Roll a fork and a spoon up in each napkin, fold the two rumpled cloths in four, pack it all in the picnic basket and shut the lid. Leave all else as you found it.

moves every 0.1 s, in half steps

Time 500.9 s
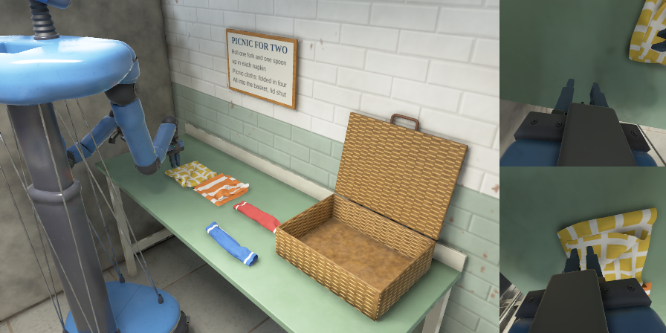C528 R399725682500600499577500563017e389681604 L350710690516596521568504427033e292683621

R515488520500468500504 L515504496
R517490523500466500500 L516504498498500500500
R519490523500466500504 L517504496
R519490523500466500500 L517504496498500500500
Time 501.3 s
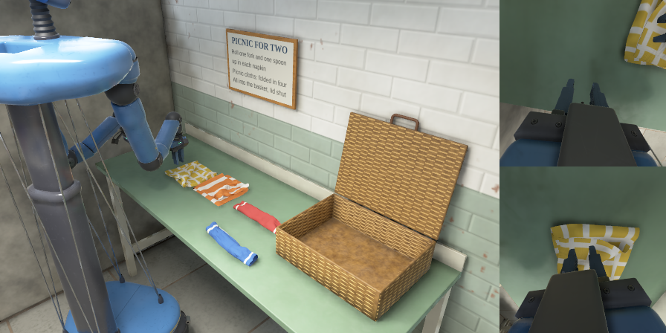C528 R403722688500600499558501581025e390679610 L353711689516597519568503427033e294683622

R519490523500466500505 L515504496498500500500
R519490523500466500500 L514504498498500500500
R517490523500466500504 L516504498498500500500
R517490523502466500500 L517504496498500500500
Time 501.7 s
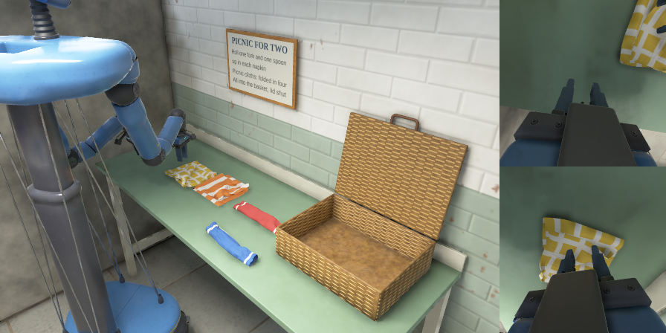C528 R407720693500600499535501594034e392676615 L357712689516597518568502427033e296682624

R519490523500466500504 L517506496
R519490523500466500500 L517506496498500500500
R517490523500466500500 L517504496
R515492520500466500500 L523504495496502501500
